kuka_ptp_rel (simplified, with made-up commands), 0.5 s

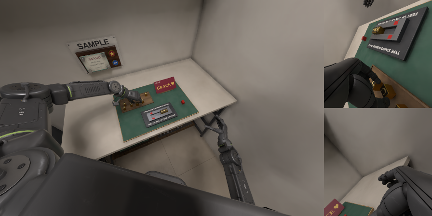R joints -17 17 -4 102 -48 9 146, 484 -191 74, 62 78 -10, 79 -61 7, 81, tips 13 -10 103, 18 89 104, 3 90 105, -11 90 102, -24 88 86. L joints 74 61 -105 85 119 -29 -77, 537 293 47, 25 8 -97, -31 95 0, 18, tips 13 -18 104, 13 -61 106, 5 -36 62, -8 -34 55, -18 -33 50. Torso joints 763. Base. Camera 124 18 624, 57 14 -81, 23 -97 0

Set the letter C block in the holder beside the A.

L: PTP_REL {A1 -1.01, A2 -0.39, A3 0.52, A4 -0.76, A5 0.43, A6 0.21, A7 -0.89}
L: GRIP(16.4)
L: SET_thumb({thumb_x 0.1, thumb_y -2.0, thumb_z 0.5})
L: SET_index({index_x 0.0, index_y 3.4, index_z 0.0})
